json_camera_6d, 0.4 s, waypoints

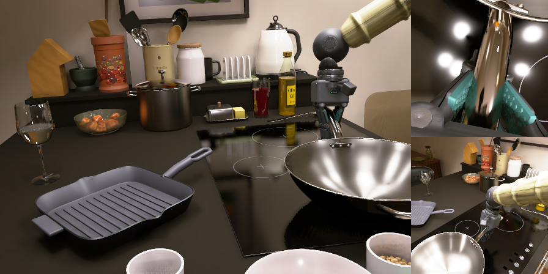R 314 5 960, 1 99 10, -100 1 -2, 0. Camera 372, -6 -95 -29
{"arm": {"position": [0.314, 0.005, 0.960], "rotation": [0.024, 0.103, -0.994, -1.000, 0.014, -0.022], "gripper": 0.000}}

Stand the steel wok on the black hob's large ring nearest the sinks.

{"arm": {"position": [0.315, 0.004, 0.960], "rotation": [0.025, 0.113, -0.993, -1.000, 0.008, -0.024], "gripper": 0.000}}
